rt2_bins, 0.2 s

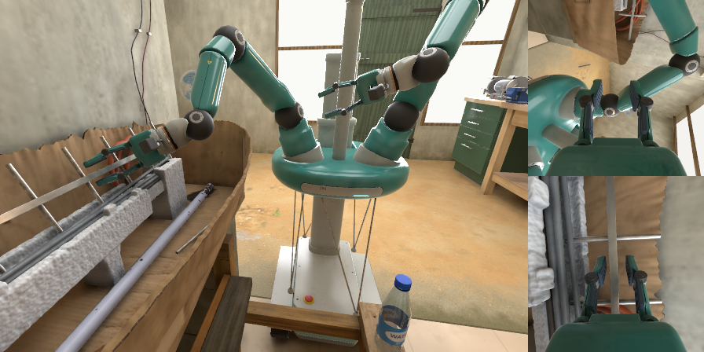R 598 -556 933, 55 -76 -34, 0 -40 92, 32. L 320 -76 1047, -21 -90 -38, 0 -38 92, 45. Camera 1027 -123 1117, -91 -16 -37, -17 98 -1

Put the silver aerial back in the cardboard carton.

0 122 136 131 128 128 128 169 128 128 128 128 128 128 136
